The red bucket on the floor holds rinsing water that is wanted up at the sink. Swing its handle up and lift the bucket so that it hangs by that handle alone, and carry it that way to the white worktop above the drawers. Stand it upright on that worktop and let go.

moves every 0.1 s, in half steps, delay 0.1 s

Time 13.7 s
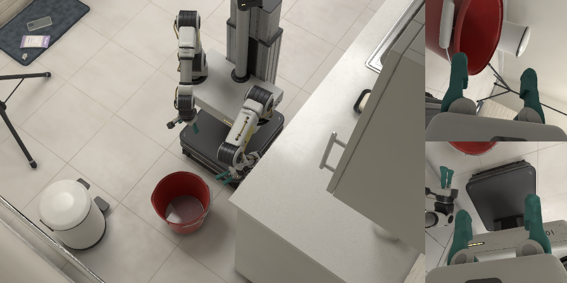C562 R458980519500600500421500561072e463888587 L490999485415539465460409494072e502963478

R502530500e499542506 L500530502e500534500
R502520500e501532506 L500518500e498524500
R500510502 L500508500
hold
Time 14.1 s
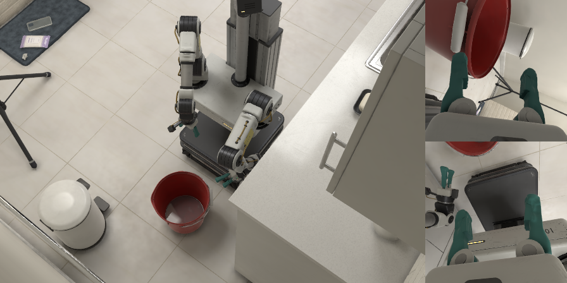C562 R458986519500600500421500561072e463896588 L490999485415540465460409494072e501970478

hold
hold
hold
L498510500
L496522499
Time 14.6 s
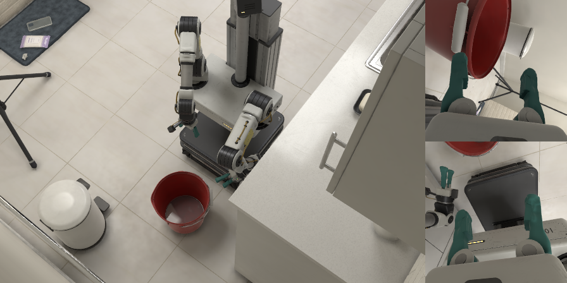C562 R458987519500600500421500561072e463896588 L490999485415540465460409494072e501970478

L494540499500498502500
L490554498
L485562495
L483560493
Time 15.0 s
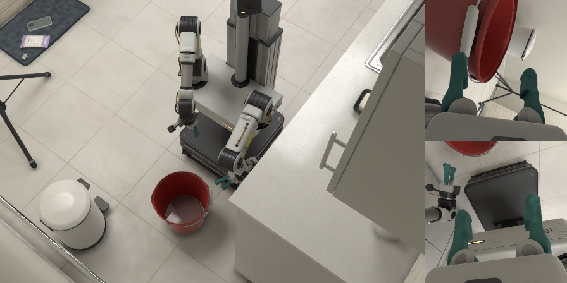C562 R458987519500600500421500561072e463896588 L488999485415538464461408493072e502977478

L485544495
L491528496
hold
hold
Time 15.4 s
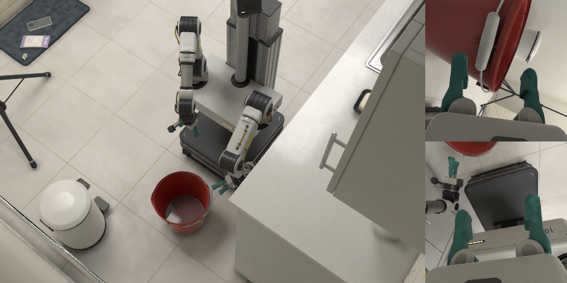C562 R458987519500600500421500561072e463896588 L485999484415538464461408494072e503985480

L500498500
hold
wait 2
L494502499498500500500
L489504496
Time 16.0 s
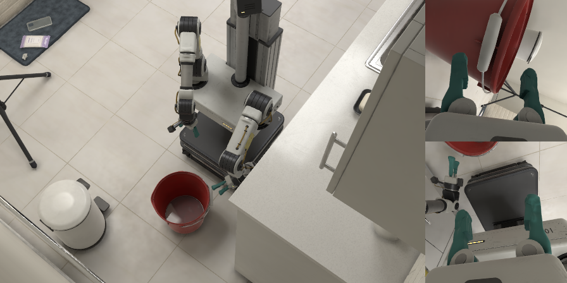C562 R458987519500600500421500561072e463896588 L485999484415539464461408493072e503985480

L479508492
L472510486500500498500
L468512486
L472510486
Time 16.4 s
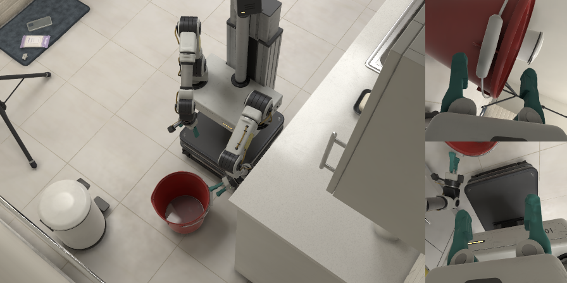C562 R458987519500600500421500561072e463896588 L481999482415539464461408494072e502985481

L478506489
L483498493
L491486496
L498474500
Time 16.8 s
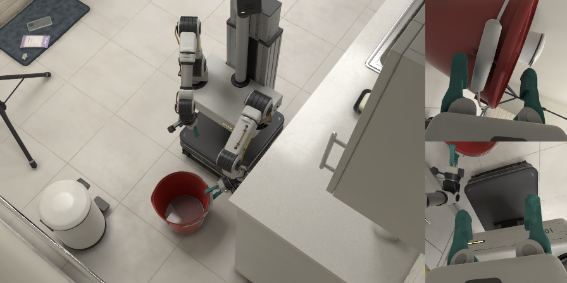C562 R458987519500600500421500561072e463896588 L476999479415539464460408494072e500985481

L500468500
L498468500
L496468499e500468492
L496466501498502500500
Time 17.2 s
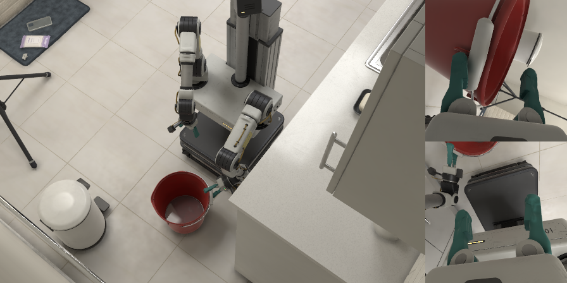C562 R458987519500600500421500561072e463896588 L475999479416540464460409494072e499979481

L494464501498502498500
L488458500501502496462
L480450498501502496500
L470444498499502496500
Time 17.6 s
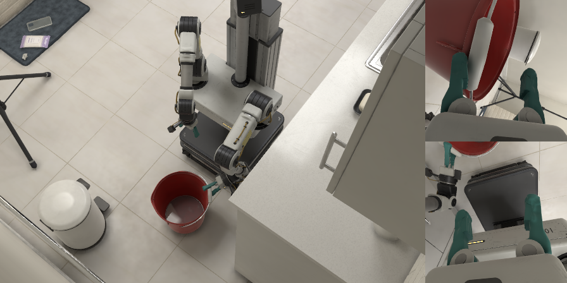C562 R458987519500600500421500561072e463896588 L474999479416541464458410494072e498971480

L460448496499504496500
L451454492499504494500
L445462491499504494500
L440468492499504494500
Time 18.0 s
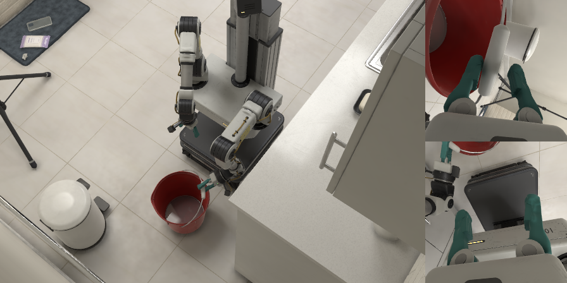C562 R458987519500600500421500561072e463896588 L466999478417545466454411496034e494957482

L440470496499504494500
L442468497499504494466
L439470498499504494500
L439476498499502494500
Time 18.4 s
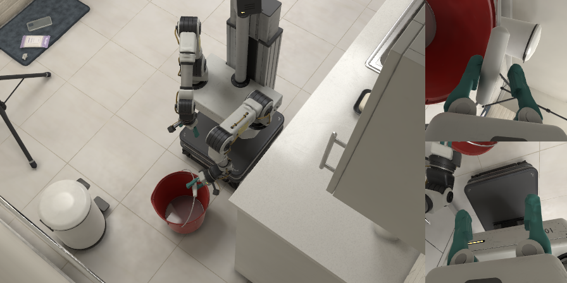C562 R458987519500600500421500561072e463896588 L454999477419549468450414497034e491946488

L439486498501502494500
L445496497501502494500e491492513
L460500498499502496500
L477498502
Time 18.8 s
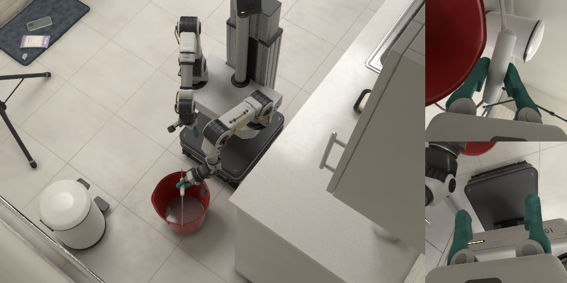C562 R458987519500600500421500561072e463896588 L441999477420552470446416498014e488942492

L487498502
hold
hold
hold
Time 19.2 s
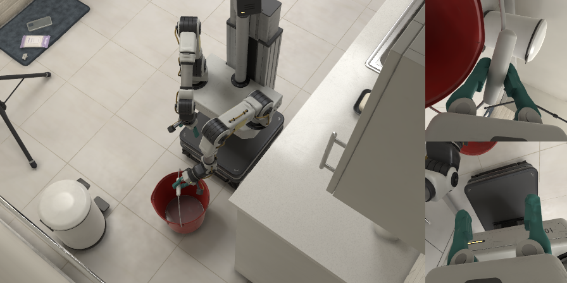C562 R458987519500600500421500561072e463897588 L438999477421554470444417499013e487942493

L500490500
L500480500
L498462498
L499446496
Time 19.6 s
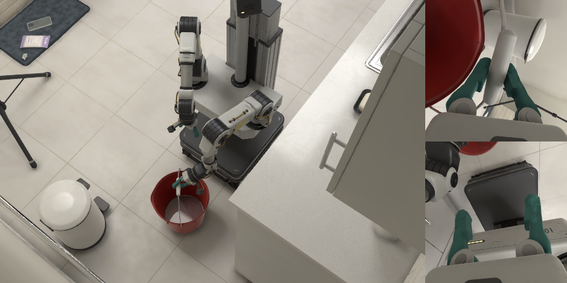C562 R458987519500600500421500561072e463897588 L438999477421553471445417498012e488941493

L500426488
L498414479
L494406468498496502500
L489402461498494502500
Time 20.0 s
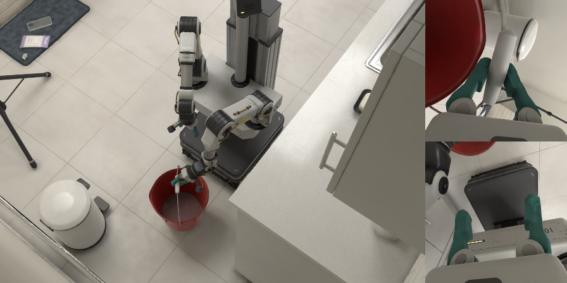C562 R458987519500600500421500561072e463897588 L438999475421554470444417498012e492929497

L490400457498492502500
L491398453498490502500
L490400455496490501500
L490400457496488501500
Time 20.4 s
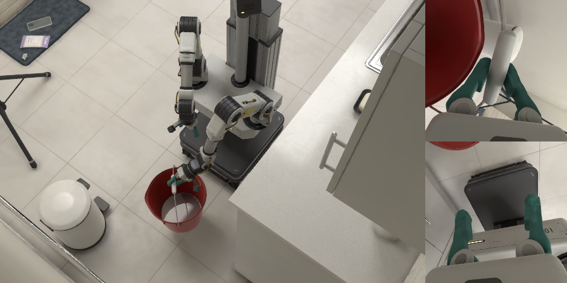C562 R458987519500600500421500561072e463897588 L435999466423554466444417494013e502915504

L492398460496488501500
L493396464498486502500
L494394470498486502500
L496392479498486502500
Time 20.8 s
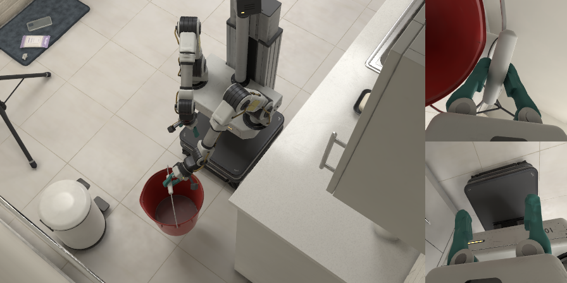C562 R458987519500600500421500561072e463897588 L433994458427554459445417489013e510906512

L497390483495486503500
L498390487495486503500
L498390489498488502500
L500388492498488502500
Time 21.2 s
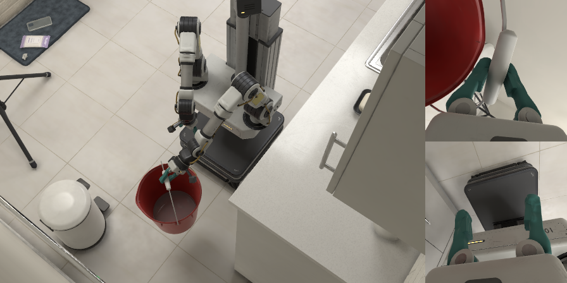C562 R458987519500600500421500561072e463897588 L433973454432554451447417484012e518900521

L500390492498488502500
L500388492496488501500
L502390492496490501500
L501390494496490501500
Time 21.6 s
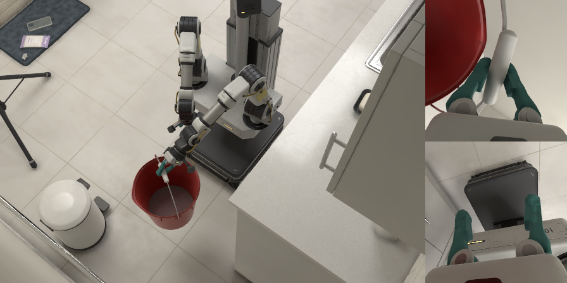C562 R458987519500600500421500561072e463897588 L432951452437554445448417478012e524898526

L499390494498492502500
L499390494498492502500
L499396494
L499406496
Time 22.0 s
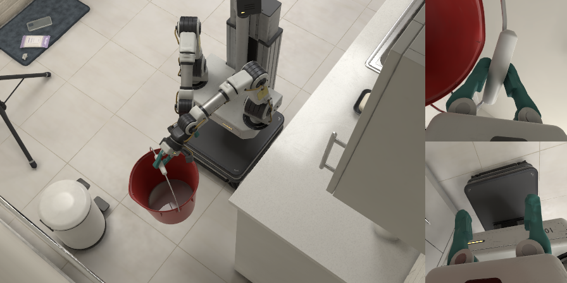C562 R458987519500600500421500561072e463897588 L432930450441554441450417475013e525897529

L499422496
L501436496
L500456500
L500472500
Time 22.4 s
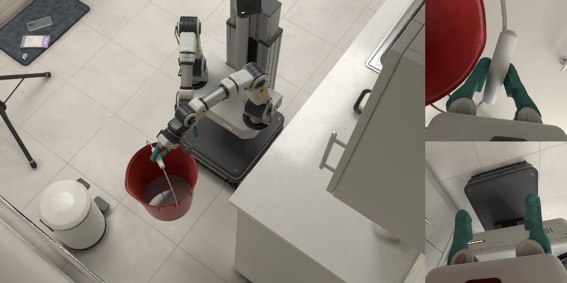C562 R458987519500600500421500561072e463897588 L432914449441554440450417475013e524898527

L500484502
L502490502
hold
hold
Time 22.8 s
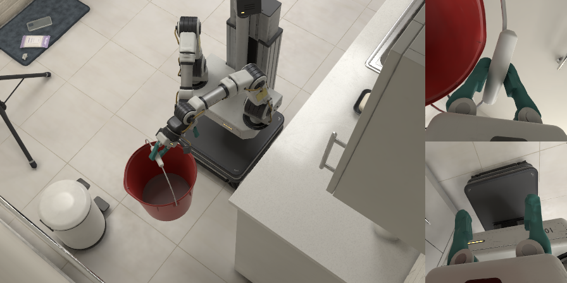C562 R458987519500600500421500561072e463897588 L431911449441553439450417476013e524898527

hold
R502494502 L504490503
R502488502e500490500 L504484503e497490505
R500482500e498482498 L503476505e497480505
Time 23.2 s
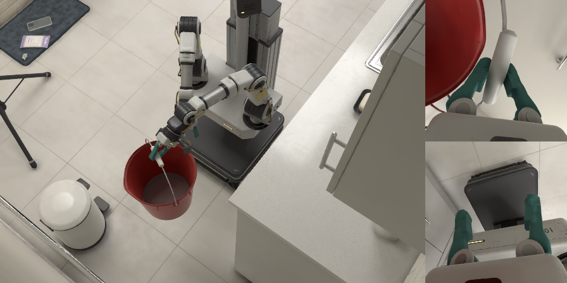C562 R458986519500600500421500561072e463897588 L431911449441553440450417475013e524898527

R500476500e499474496 L501470506e500474502
R502470502e500470498 L502466502e500470498
R502464502e500464500 L502458500e500464500
R500456502e500458500 L502452502e500458500
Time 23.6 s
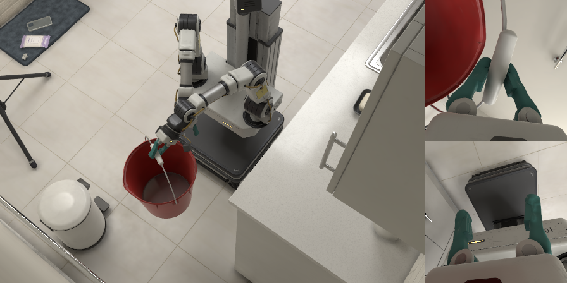C562 R458982519500600500421500561072e463892588 L431906449441554440450417475013e523893527

R500450502e500456500 L503446505e500456500
R500444502e499456504 L504440503e500456498
R502448502e500456502 L501442504e498458498
R502454502e500458500 L502448502e500458500
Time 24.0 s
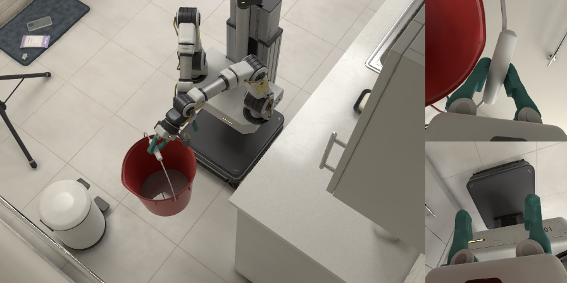C562 R458972519500600500421500561072e463883589 L432896449441553440450417475013e523884527

R502456500e500458498 L502450502e500458502
R502458500e500458498 L503452505496500499500e500458502
R500456502e500458498 L501452504e500458500
R500456502e500458500 L501452504e500458498
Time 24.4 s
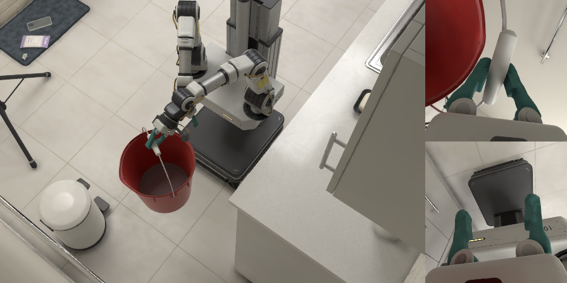C562 R458962519500600500421500561072e463874589 L431887449441553439450417476013e523875527

R502456502e500458498 L501452504e500458498
R502456502e500456500 L503450505e500456500
R502456502e498456498 L504450503e500456500
R500454502e498456498 L501450504e498456500
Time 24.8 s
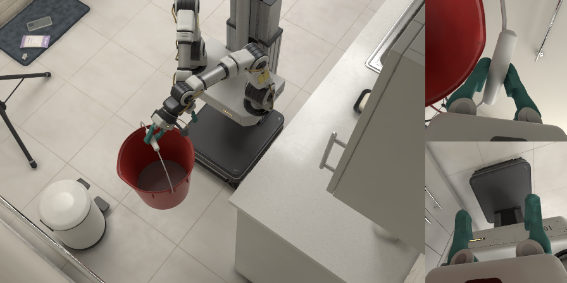C562 R458954519500600500421500561072e463865589 L431878449441553440450417476013e523867527

R500456502e500456498 L502452502e498456500
R502454502e500456500 L503448505502500502500e500456500
R502454502e500456498 L503448505e500456500
R502456502e500456498 L503450505e500456500
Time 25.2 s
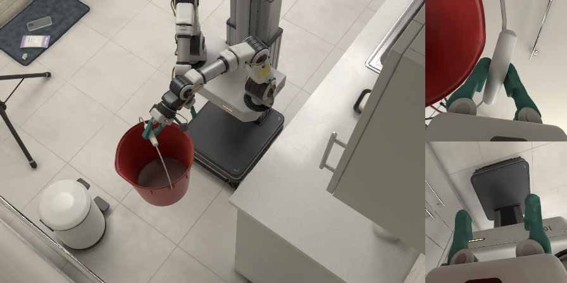C562 R458944519500600500421500561072e463856589 L431869449440553440451417475013e523857527

R500454502e500456498 L502450502496500499500e498456500
R502456502e500458498 L501452504e498458498
R502456502e500458500 L501452504502500500500e498458498
R502458502e498458498 L503452505e498458498
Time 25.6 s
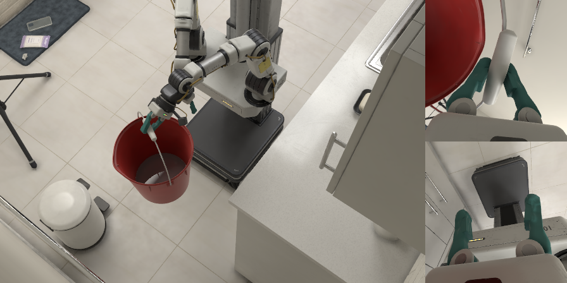C562 R458935519500600500421500561072e463847589 L431859449441553439450416476013e523848527

R500458502e498458498 L503452505498500500500e500458500
R500458502e500458498 L504452503e500458500
R502454502e500458500 L504450503e498458500
R502456502e500458498 L501452504e498458498
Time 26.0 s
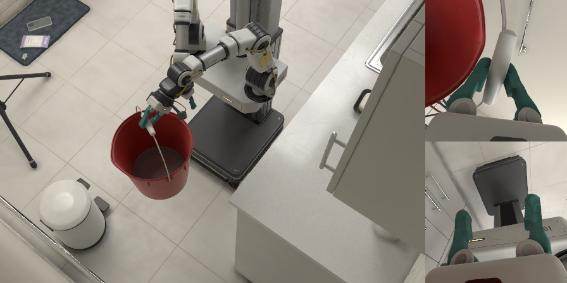C562 R458927519500600500421500561072e463838589 L431851449441553439450417476013e523839527

R502458502e500458498 L501454506e500458500
R500456502e500458498 L503452505e500458500
R502456502e498458498 L503450505e500458500
R502456502e498458498 L504450503e498458500
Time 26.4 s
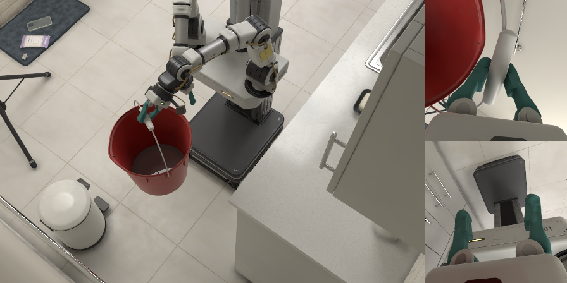C562 R458918519500600500421500561072e463829589 L431842449441553440451417475013e523831527

R502458502e500458498 L502452502e498458498
R502456502e500458498 L501452504e498458498
R502458502e500458498 L503454505e500458500
R502456502e500458498 L503452505e500458500
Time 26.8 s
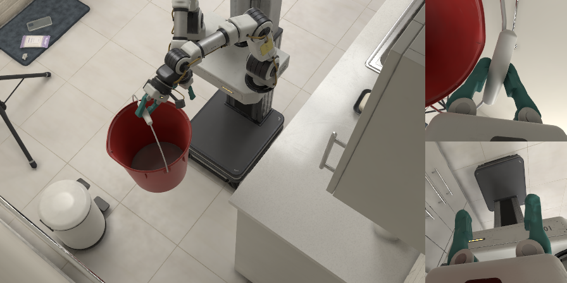C562 R458909519500600500421500561072e463820589 L431833448441553440450417475013e523822527

R500456502e500458498 L503450505e500458500
R502456502e498458498 L503452505e498458500
R502458502e498458498 L501452504e498458498
R502456502e500458498 L501452504e498458498
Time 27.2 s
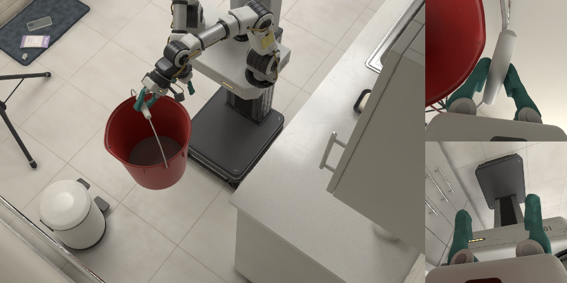C562 R458900519500600500421500561072e463811589 L432824448441553439450417476013e523813527

R500456502e500458500 L503450505e500458500
R502460502e500458498 L503454505e500458500
R501464504e499458496 L503458505e500458500
R501470504e499460494 L503466505e500460500
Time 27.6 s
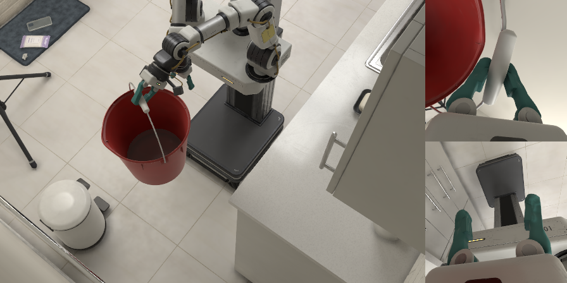C562 R458892519500600500421500561072e463803589 L431816449441553439450417476013e523804527

R502478502e499472494 L503474505e500472500
R502486502e500484498 L503480505e498486500
Re500494500 Le498496498
L501490504
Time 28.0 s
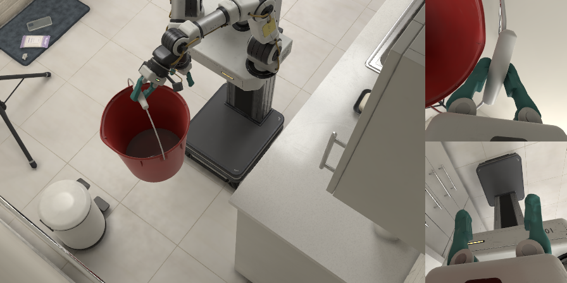C562 R458887519500600500421500561072e463797588 L432811449441553440450417475013e523798528

R502496502
hold
hold
hold
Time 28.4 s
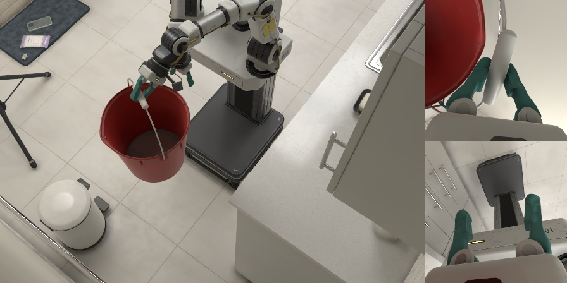C562 R458887519500600500421500561072e463796588 L431811448441553440451417475013e523798527

L507492504
L514492503500498500500
L525492499500496500500
L536492495500494500500
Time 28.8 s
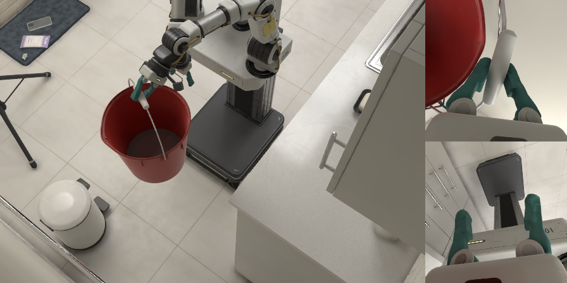C562 R458887519500600500421500561072e463796588 L432811448441553439450417475013e524798528

L549492491498492500500
L560494487498488500500
L573492484498484500500
L583492482500482500500
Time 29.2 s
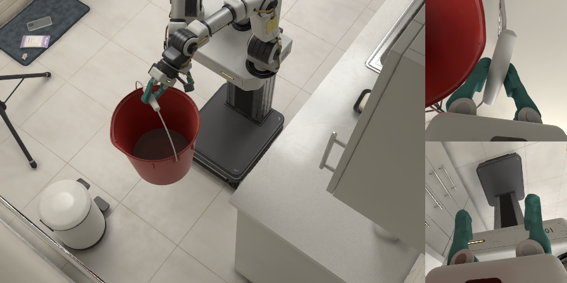C562 R458887519500600500421500561072e463796588 L441811445444553436452416473013e527797532

L592492477500478500500
L596494476498474498500
L598494477498470498500
L600492477500468500500
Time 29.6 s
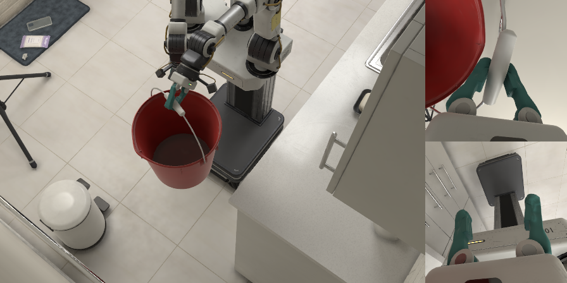C562 R458887519500600500421500561072e463796588 L459811440455553428457417465013e532796537

L600492477500468500500
L598492477500468500500
L598494477498466498500
L598492479498466498500
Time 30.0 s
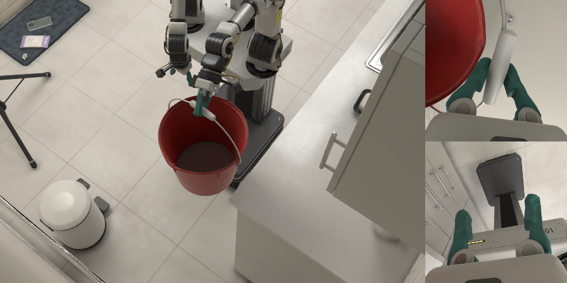C562 R458887519500600500421500561072e463796588 L480811433472553420466417456013e534797541

R499498504 L600492479500466500500
L598492479500466500500
L596492478498468500500
L598494479498468500500
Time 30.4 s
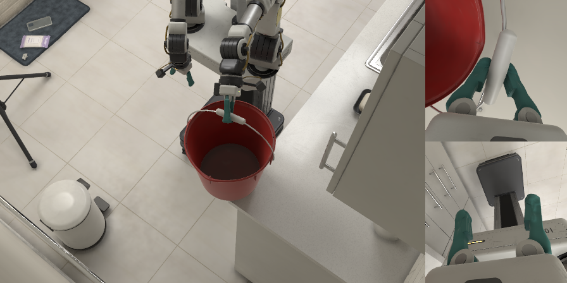C562 R458887519500600500421500561072e463796588 L500811427493553416478417449013e534797542

L598494479500470500500
L598492481500472498500
L598492481498474500500
L596492480498476500500
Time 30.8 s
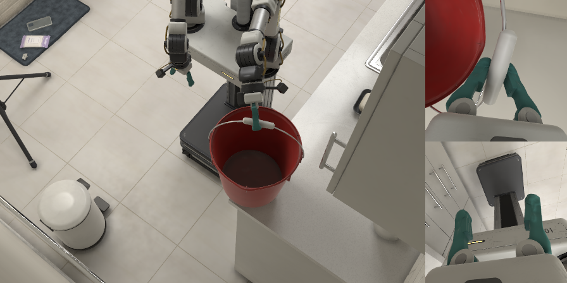C562 R458887519500600500421500561072e463796588 L521811421511553416489417446013e534796540

L596492480500478500500
L593492482500482498500
L589498483498488498500
L583502484
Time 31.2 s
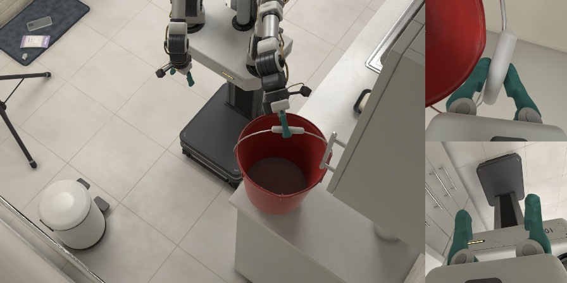C562 R458887519500600500421500561072e463796588 L541811415524553419498417444013e534796535

L567510489
L548514493
L527518497
L510518502
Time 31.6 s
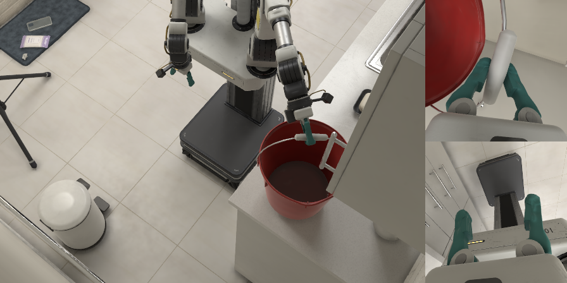C562 R458887519500600500421500561072e463796588 L556814411526553419498417445013e535797531

L503516505
L501510506
L498506508
L498504508
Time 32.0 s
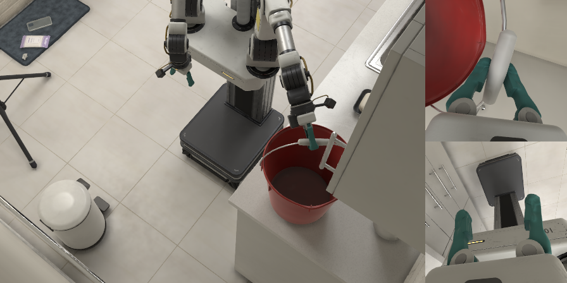C562 R458887519500600500421500561072e463796588 L558819410526553419498416445013e535797530

L499500506
L499498506
L499500506
hold
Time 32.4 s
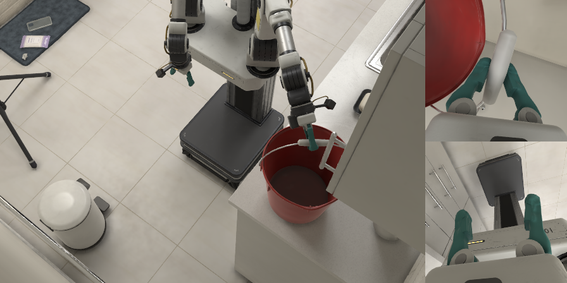C562 R458887519500600500421500561072e463796588 L558820410526553419499416445013e535797530

L497500504502500498500
hold
hold
hold
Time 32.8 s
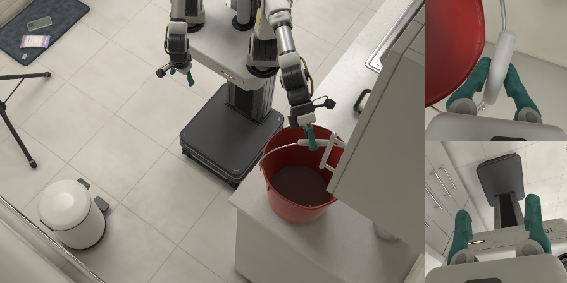C562 R458887519500600500421500561072e463796588 L558820410526553419499416445013e535797530

L498504502500500500540
L498504502500500500540
L498504502502500500540
L498502502502500500540
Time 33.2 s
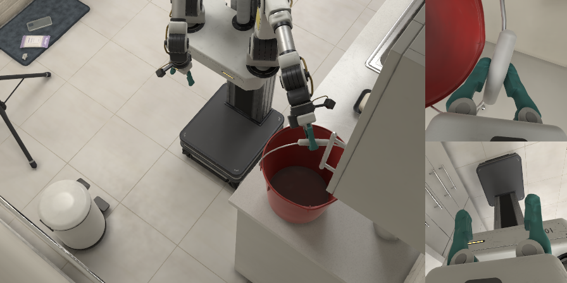C562 R458887520500600500421500561072e463796588 L558820411526552419499416446013e535797530

L500498502500500500527
hold
L499494506
L498492512
